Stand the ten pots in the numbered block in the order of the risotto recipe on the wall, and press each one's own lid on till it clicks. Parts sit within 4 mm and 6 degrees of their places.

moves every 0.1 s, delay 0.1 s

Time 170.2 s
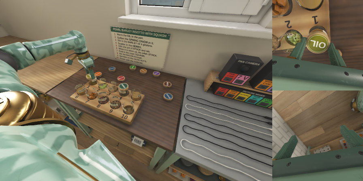C546 R603649120500600500423500564110e584524123 L427601380500600500432500573055e392541317 E540545

hold
hold
L500499500
L500492500501498499500
L500483501501496499500
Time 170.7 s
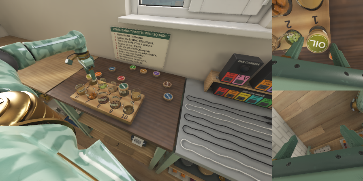C546 R603649120500600500423500564110e584524123 L427601381500600500432500573068e392541318 E540545

L499479504501491499500
L499480508502486498500
L500484513502483497500
L499489518502483498504
L499496521503483498500
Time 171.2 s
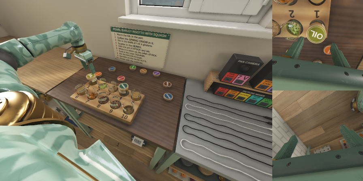C546 R603649120500600500423500564110e584524123 L427592384503600503419500559068e392540318 E540545

L499502522503483499500
L498506522504483499500
L498509521504484499500
L498511520504484499500
L498512520504483499500
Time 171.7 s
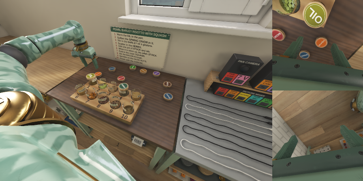C546 R603649120500600500423500564110e584524123 L426593396503599510405500531072e397540323 E540545

L499512520504483499500
L498513519504483500500e510499509
L498513518504483500500e511497510
L498513518504483500500
L498514517504484500500
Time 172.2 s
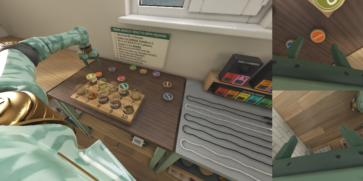C546 R603650120500600500423500564110e585525124 L426601406500599516400501499072e403540328 E540545

L498516515503485501500
L498516512502490501500
L499515508502495500500
L500509504
hold
